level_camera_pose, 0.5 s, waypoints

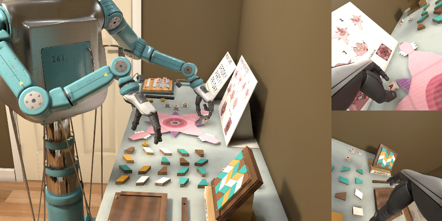R -51 535 1109, 0 100 0, 71 0 -71, 96, tips 15 -12 123, 21 106 124, 4 106 125. L 198 688 1634, 0 100 0, -80 0 60, 20, tips 15 -22 125, 15 -71 125, 6 -43 74. Base. Camera 733, 1 38 93, 100 -3 0
R487634527500600500571500429096t500500500i500500500m500500500 L549672659500600500420500560020t500500500i500500500m500500500 B500500500

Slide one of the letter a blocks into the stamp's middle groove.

L552677659500600500419500558013t501494500i500506500m500500499
